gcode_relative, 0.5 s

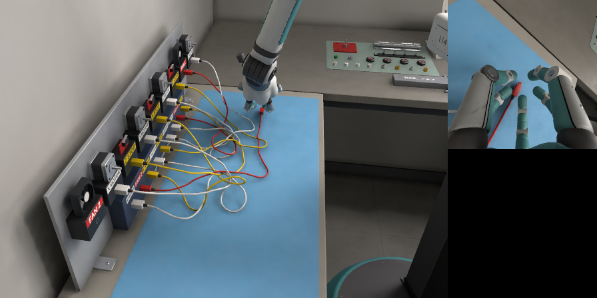R 464 -403 55, -18 -67 -72, -86 46 -21, 40, tips 0 -28 147, 27 -9 147, 17 22 147, -16 23 146, -26 -9 147. Camera 723 708 688, -10 -80 -59, -99 14 -1

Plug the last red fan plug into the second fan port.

G91 G1 X-6.3 Y2.2 Z-12.4 A0.0 B0.0 C-0.5 S40.0
